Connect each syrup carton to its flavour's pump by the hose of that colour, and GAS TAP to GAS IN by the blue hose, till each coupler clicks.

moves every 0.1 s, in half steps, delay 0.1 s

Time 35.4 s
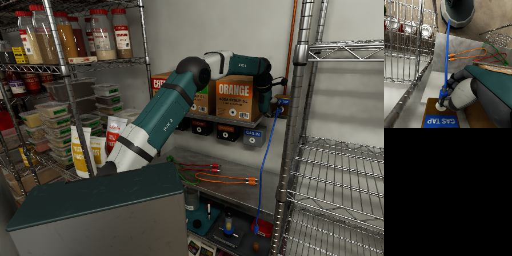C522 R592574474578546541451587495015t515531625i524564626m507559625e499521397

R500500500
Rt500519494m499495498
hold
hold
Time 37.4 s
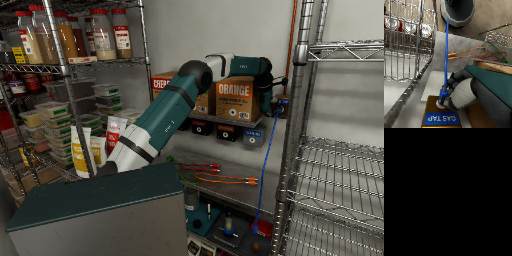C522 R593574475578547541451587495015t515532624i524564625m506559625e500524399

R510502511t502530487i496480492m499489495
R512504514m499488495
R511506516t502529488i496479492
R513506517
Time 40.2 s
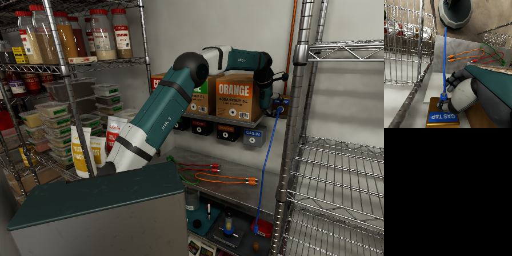C522 R591568468580547538450586499035t516523625i524576627m507571626e496516393

R459448404514536508500t500495500i499496499m500505500
R455474427515536509500t500492500i499505500m500508500
R455504450515536509500i500507500
R453524465517536510500
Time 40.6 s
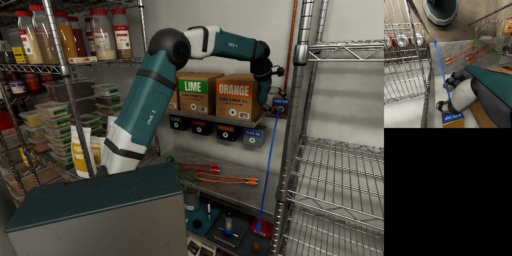C522 R583559449585547522449583520038t515520625i524573626m507574626e484503380

R450532470517536510500
R447536476519534511500i500501500
R447536480519534511500
R448536478519532511500
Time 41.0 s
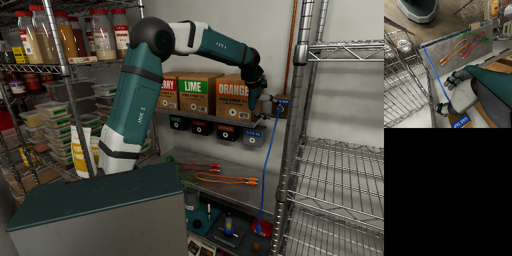C522 R573565442586551507451576544047t515516624i524577626m506578625e476498374

R448536478518532513500
R449538477518532513500
R450538478519532511500
R455536478519532511500
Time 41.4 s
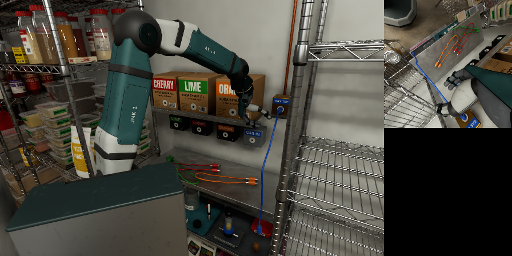C522 R562573437581558495458565564047t515516624i524577626m506578625e469496369

R459534478518534513500
R470532484518534513500
R479530488519532511500
R485528491519532511500
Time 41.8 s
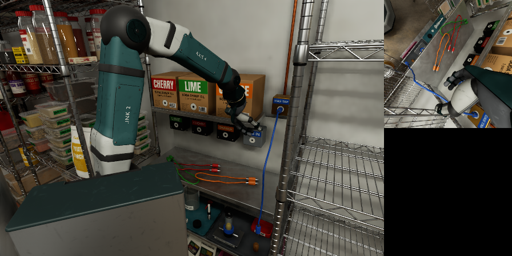C522 R554581432574566485471552580047t515516624i524577626m506578625e465494366

R487526490519534511500
R490526489519534511500
R493528489519532511500
R493526489519532511500
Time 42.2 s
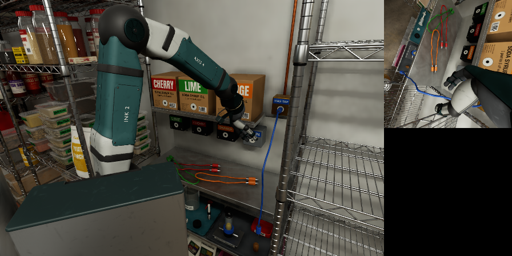C522 R551587429562575477490537593047t515516624i524577626m506578625e465494365

R494526487519532511500
R494526487520532509500
R495528485520532509500
R495526485519532511500
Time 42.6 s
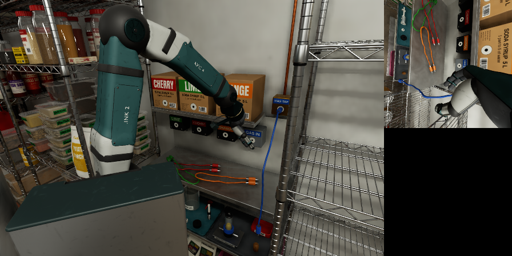C522 R549593426551582475510523597047t515516624i524577626m506578625e465494365

R495526485519532511500
R495526485520532509500
R496526484520532509500
R496526484522534511500
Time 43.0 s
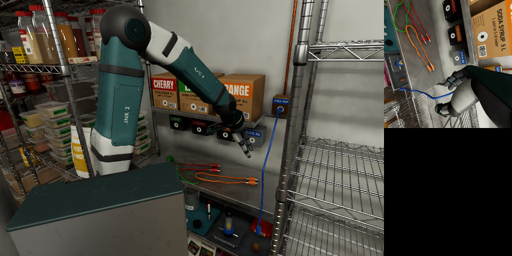C522 R548598424540588476528513595047t515516624i524577626m506578625e466494365

R496526484522532511500
R497526482520532509500
R497528482520532509500
R500532481520532509500
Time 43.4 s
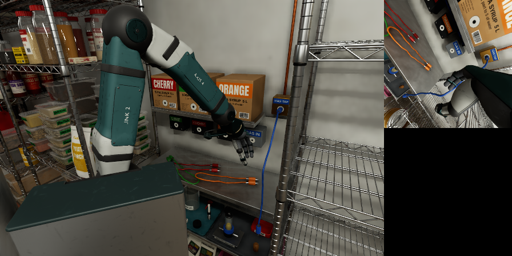C522 R546604421528594482549502587047t515516624i524577626m506578625e467494365

R500538481520532509500
R503544479521532508500
R503548479521532508500
R503550479521532508500
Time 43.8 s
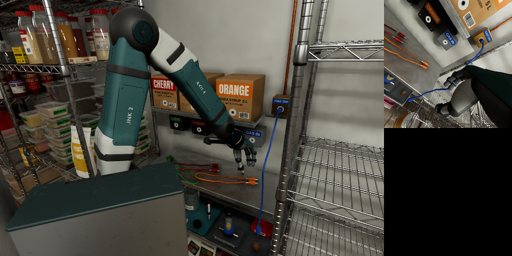C522 R546613417518598492570493571047t515516624i524578626m506578625e472496367

R504548477521532508500
R503544479519528507500
R503536483516524505500
R502522489510514503500
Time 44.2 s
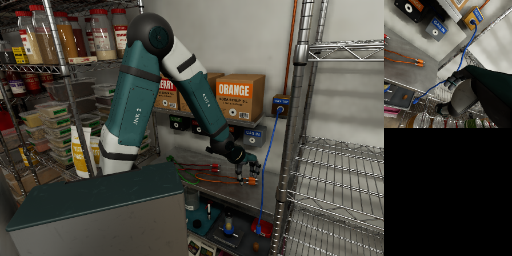C522 R546622413512599502583489555047t515516624i524578626m506578625e478498369

hold
R501500498
hold
hold
hold
